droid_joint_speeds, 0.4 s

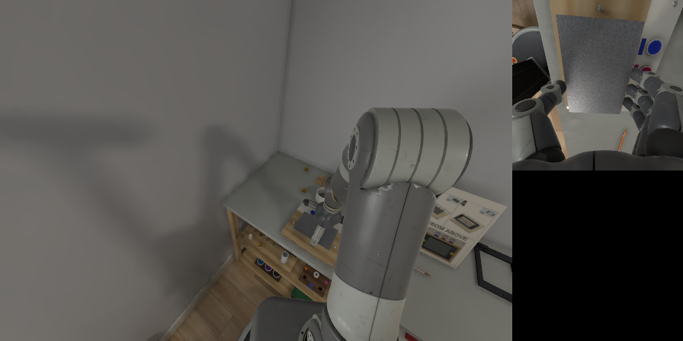R joints -8 20 -18 130 2 35 2, 459 -65 76, 2 -1 -100, 87 -50 2, 108, tips 0 -68 175, 30 63 178, 0 63 178, -30 62 178. Torso joints 732. Base. Camera 22 166 808, 73 9 -68, 12 -99 0

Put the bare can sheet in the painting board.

[0.11, 0.15, 0.10, 0.01, 0.17, -0.18, -0.09, 0.32, 0.000, 0.000, 0.000, 0.000, 0.000, 0.000, 0.000, 0.000, 0.000, 0.000, 0.000, 0.000, 0.000, 0.000, 0.000, 0.000]
